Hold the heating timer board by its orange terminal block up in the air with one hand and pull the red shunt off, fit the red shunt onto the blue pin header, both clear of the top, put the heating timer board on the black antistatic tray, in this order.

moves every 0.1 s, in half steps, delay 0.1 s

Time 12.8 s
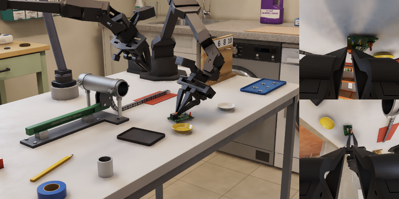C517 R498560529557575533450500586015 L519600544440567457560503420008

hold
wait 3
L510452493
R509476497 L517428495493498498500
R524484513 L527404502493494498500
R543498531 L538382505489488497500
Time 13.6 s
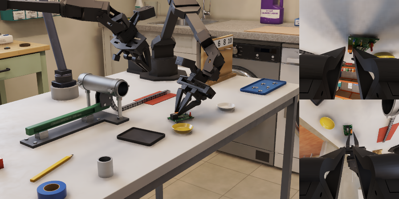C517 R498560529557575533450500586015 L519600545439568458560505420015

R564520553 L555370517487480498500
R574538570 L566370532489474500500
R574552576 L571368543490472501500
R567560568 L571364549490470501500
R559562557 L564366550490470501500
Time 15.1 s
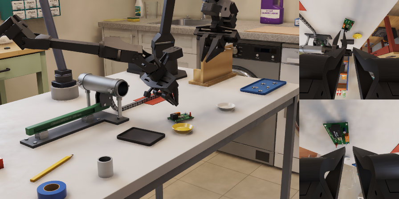C517 R519591546558575533449501586015 L541562560454564439582504443015

R525494501506502486500
R521488502
R518480502
hold
hold
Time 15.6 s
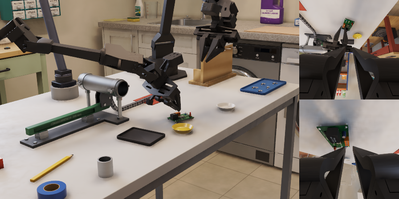C517 R521596547561571535450500587015 L541562560454564439582504443015

R513478493502502493500
R512492486502504496500
R510496485
R510494485
R510488488
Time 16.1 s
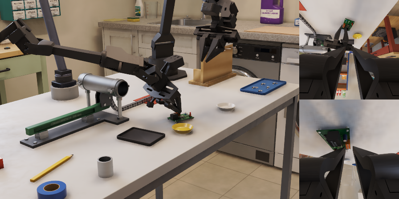C517 R521598546561571535451500587015 L541562560454564439582504443015

hold
R507482493
hold
R506478495499500496485
hold
hold
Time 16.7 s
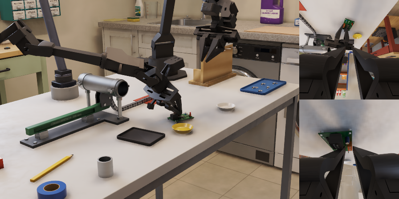C517 R521599546561571534451500587014 L541562560454564439582504443015

hold
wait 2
R512428492502502490500 L497468491493506498496
R513380490502502487500 L494468479493514498500
R507352490 L491456467493524498500
R499326490502500484500 L487454460492530500500
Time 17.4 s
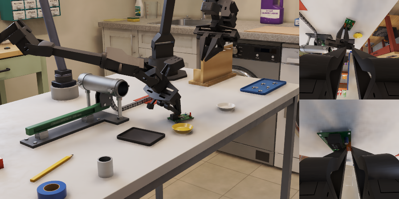C517 R521598545560572534451500587007 L541560559452564439581504441011

R481316488502500484500 L480444456489538500500
R462320486 L472444452487542501500
R454340486502500490500 L465452454489536502500
R457360486 L457466458491526503500
R471392489 L453488465
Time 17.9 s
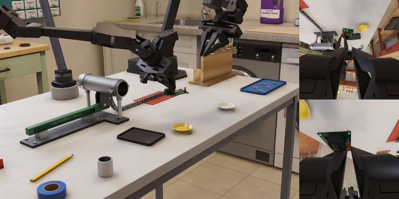C517 R516576544562571535450501587007 L538555552439561450565503424011

R483418491 L451508469
L453516470
L456520470
R502450496 L460518475497502500500
R504454502 L465512481
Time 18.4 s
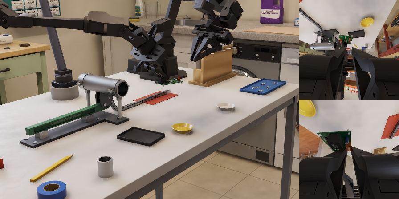C517 R512570544561571535450500586007 L530559546436560453561502421011

L475502488
R504456502
R503456503500500492500
hold
hold
R503456503 L485488484494502500500
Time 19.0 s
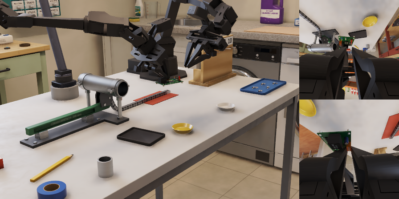C517 R513570544561571535450501587007 L526562544435561453560503420011

L475490471493504498500
L467494462492508497500
L463494461
L467502471493506498500
L474504481497502500500
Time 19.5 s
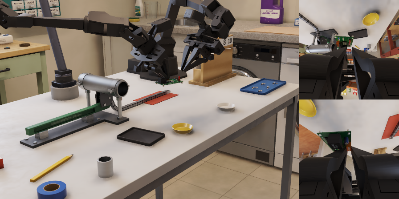C517 R513570544561571535450501587007 L522564540434561455558502418011

L483498488
hold
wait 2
L496478496494500500500
L497474494494500500489
L497472494
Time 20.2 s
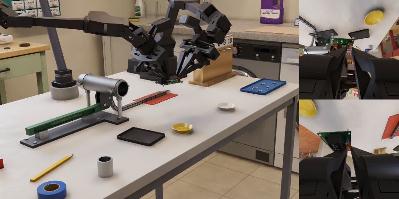C517 R513570544561571535450501587007 L519567538434561456557502418011

hold
hold
hold
hold
R504460502 L497454494490498498500
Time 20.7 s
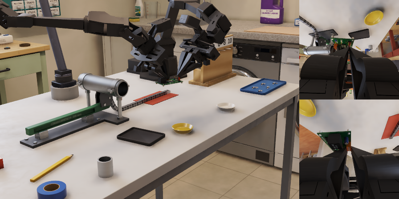C517 R512570544561571535450501586007 L519567538434561456557502418000

R504462504 L497436494489498497500
R504466504 L499428496
R504470504 L499422496
L497418497486500497500
R501476504 L497414497
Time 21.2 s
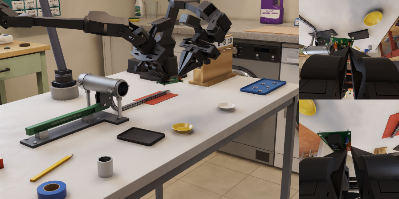C517 R513569544562570535450501587007 L520567538435562456558503418000

hold
hold
hold
R498474504
hold
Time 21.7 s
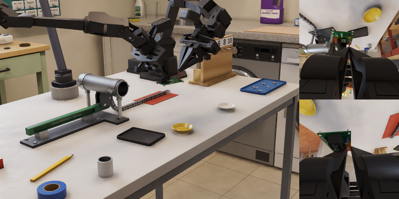C517 R513570544562570535450501587007 L520563538435561455558501418000

L496444498
L493450507
L488456517
L482462525490502498500
L482466528490502498500
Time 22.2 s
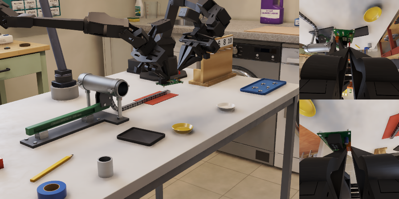C517 R513570544562570535450501587007 L519563540435561455558501418000

L479464528
L479462528487502498500
hold
L487460512
hold
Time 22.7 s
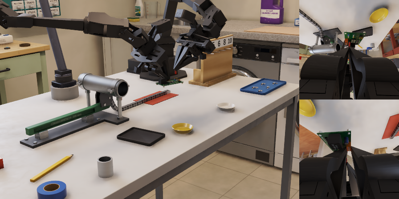C517 R513570544562570535450501587007 L517564544435561455557500418000

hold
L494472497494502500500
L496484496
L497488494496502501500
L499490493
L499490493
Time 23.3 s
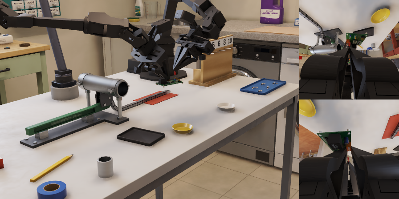C517 R513570544562570535450501587007 L517565545434561455557501418000

L497484494
hold
L499482496
L499482496
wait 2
L501484499494500505500
L503486500491498511500
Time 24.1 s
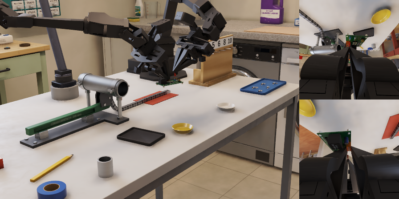C517 R513570544562570535450501587007 L517566544434560455556501417000

L506488500488498517500
L510488499485496519500
L511486498484496521500
L510484496485496517500
L507486496490496512500
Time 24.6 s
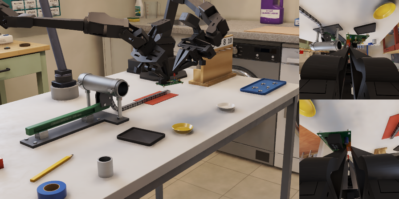C517 R513570544562570535450501587007 L517566545428550451557501418000

hold
hold
hold
L501488499
L503490497497500500500
L503494497
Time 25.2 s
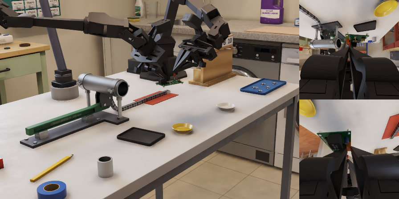C517 R513570544562570535450501587007 L517566544427546450557502418000

L503494497
L503492497
L503492497
L503494497497500500500
hold
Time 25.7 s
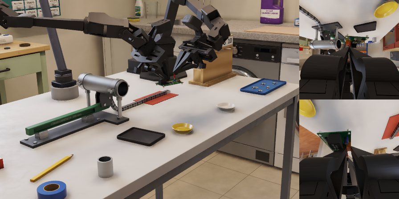C517 R513570544562570535450501587007 L517567544427546450557502418000

hold
hold
L503496497
R504462504 L504500499
R503460506 L506504497
R504458504 L506508497
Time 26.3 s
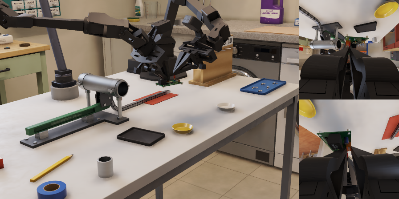C517 R512571544561571535450501587007 L517567544426546450557502418000

R505456506 L506512497
R505452506503500492500 L506516500
R507448507 L506520500
R508444509 L506520500
hold
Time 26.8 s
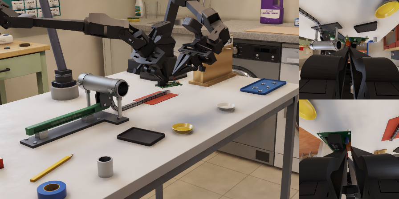C517 R512572544560572535450500587007 L517569544426545450557501418000

hold
hold
L508510500
hold
L508512500
L508512500
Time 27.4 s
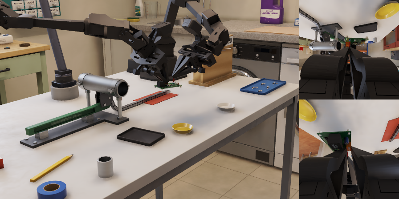C517 R512572543560573534450500587007 L517570544426545450557502418000

L508514500
R512434510 L508516500
R512434510
hold
hold
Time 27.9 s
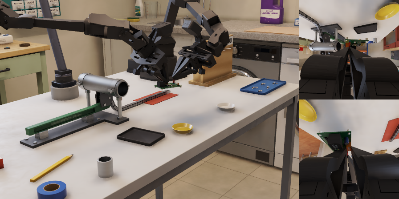C517 R512572543560573534450500587007 L517571543426544449557501418000

R510442507 L506496500499498499500
R507448504503500489500 L504482499496498498500
R507452504502500490500 L503474497494500500500
R504456504 L501470499493500498510
L501468499
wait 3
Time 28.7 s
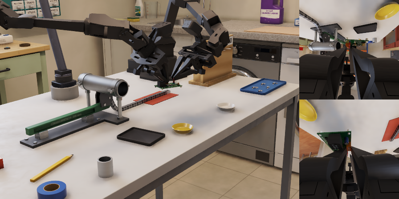C517 R512572543560572534450500587007 L517570543426544449557501418010

hold
L514446503492498497500
L529424511489498497500
L553406527
R503456500 L575396539
R500452486502510490500 L595396551
R500450465503522492500 L602396555490498495540
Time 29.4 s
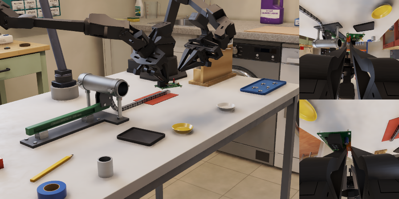C517 R512572543560572534450500587007 L524564548426544449557501418010

R495450439503538492500 L593402552490498495540
R494448418502548490500 L576410546490500495540
R490454402502556490500 L547426530493500496540
R487462399502558487500 L524440516493500496534
R485470402503558486500
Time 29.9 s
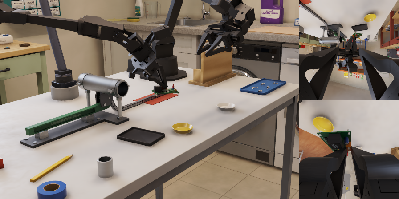C517 R510575530566573515481497598007 L540555557426544449558502418050

R480478406502558484500
R474488417502556487500
R470496427500554489500
R465504440500550492500
R460510449499546493500
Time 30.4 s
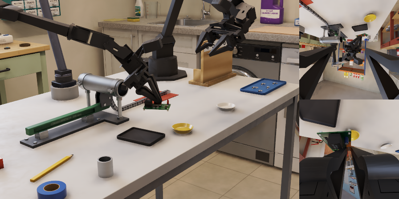C517 R504583514568573489523493597007 L540555557426544449558502418066

R463520461497540494500
R468522475496532496500
R482508490494518497500
R493496498
hold
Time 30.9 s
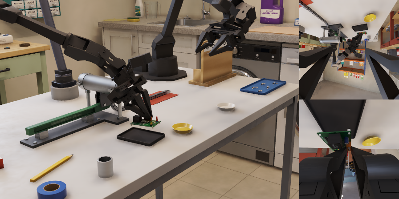C517 R498590507563573474544495590007 L540555557426544449558502418066

L500454500490500495500
R501490504
R497502511501498499500
R494516517503496500500 L500456500
R492526521503494500500
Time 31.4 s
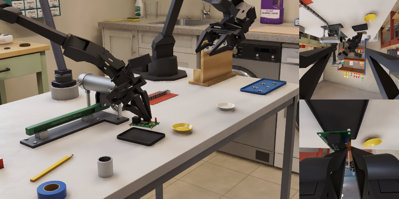C517 R497591507563573473544495590007 L540554557426544449558502418066

R492530521503494500500
R495526515
R500518511501496499500
R503512509
R504510507
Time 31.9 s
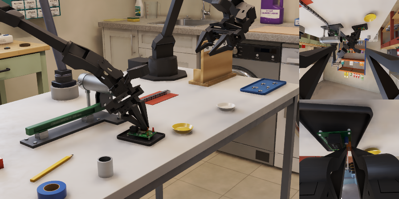C517 R495599509562575476542494591007 L540554557426544449558502418066

hold
R504498504
hold
hold
R503490503500498497500
R504482502502498496510
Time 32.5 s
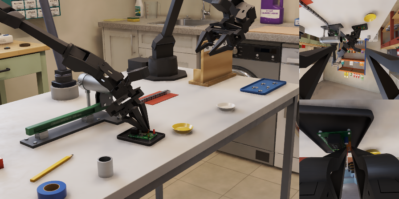C517 R496600510563574476541494591007 L540554557426544449558501418066

R504480502502498496507
R504480502
hold
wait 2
R510452499500500492500
R514428498502498490500
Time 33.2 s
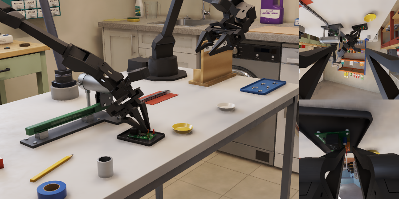C517 R496600510563574477540494591014 L540554557426544449558501418066

R511408498
R509388495500500489540
R495374489500502489540
R476368484500502489540
R462362480502502490540
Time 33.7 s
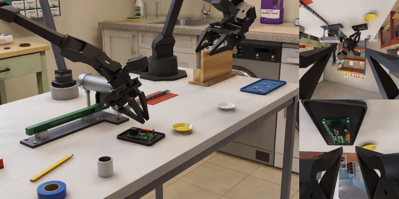C517 R494589510563574478539494592035 L540554557426544449558501418066

R451368477
R454380480
R461396485
R473422489
hold
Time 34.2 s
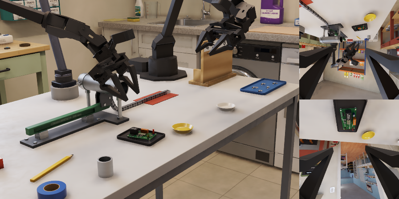C517 R486573507564574478539493592066 L540554557426544449558501418066

hold
R497464494
hold
hold
hold
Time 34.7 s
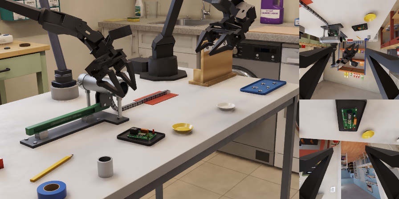C517 R485572507563574478540493591066 L540554557426544449558501418066

hold
hold
hold
hold
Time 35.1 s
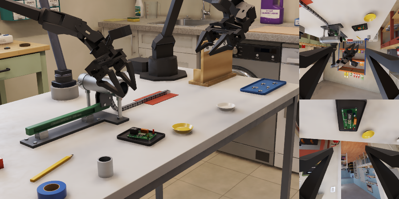C517 R485572507563574478540493591066 L540554557426544449558501418066

hold
hold
hold
hold
hold
hold
hold
hold
hold
hold
hold
hold
hold
hold
hold
hold
hold
hold
hold
hold
R502464496499500493500
hold
hold
R502464496
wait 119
done
